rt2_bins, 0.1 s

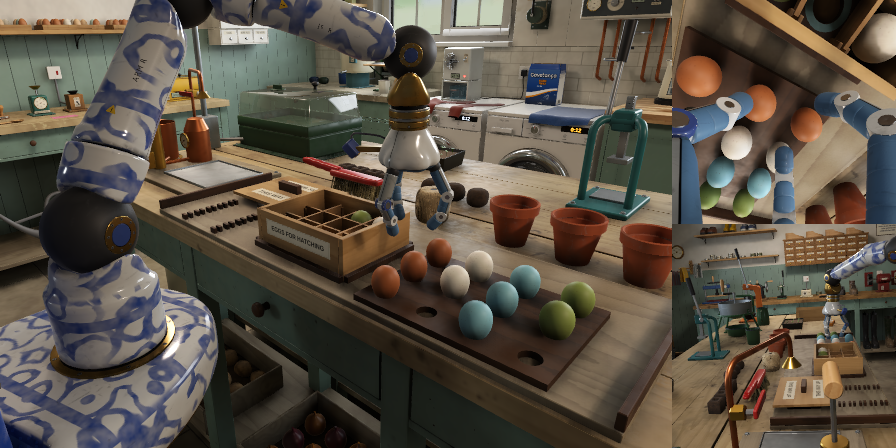R 390 -309 110, 4 -2 -100, 95 -32 4, 58, tips 0 -37 147, 32 18 147, -32 18 146. Base. Camera -300 -538 386, 83 43 -36, 46 -89 -2

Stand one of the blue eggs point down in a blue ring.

0 113 114 126 127 128 128 151 128 128 128 128 128 128 128 128 128 128 128 128
